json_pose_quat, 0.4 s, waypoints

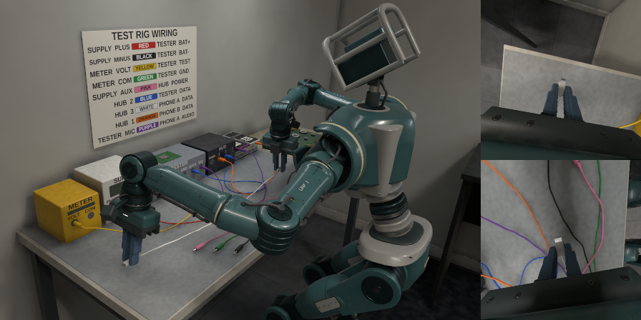R 303 4 72, 3 -18 -98, -99 -12 0, 15. L 291 657 72, 1 17 -98, 100 -1 1, 11. Base. Camera -314 1110 611, 54 -75 -38, -80 -59 4
{"right": {"position": [0.303, 0.004, 0.072], "rotation": [0.058, 0.746, -0.659, 0.069], "gripper": 0.015}, "left": {"position": [0.291, 0.657, 0.072], "rotation": [0.058, -0.706, -0.703, -0.066], "gripper": 0.011}, "base": [0.000, 0.000, 0.000]}

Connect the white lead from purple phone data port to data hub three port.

{"right": {"position": [0.313, 0.003, 0.072], "rotation": [0.055, 0.773, -0.628, 0.071], "gripper": 0.000}, "left": {"position": [0.297, 0.645, 0.073], "rotation": [0.056, -0.721, -0.687, -0.067], "gripper": 0.000}}
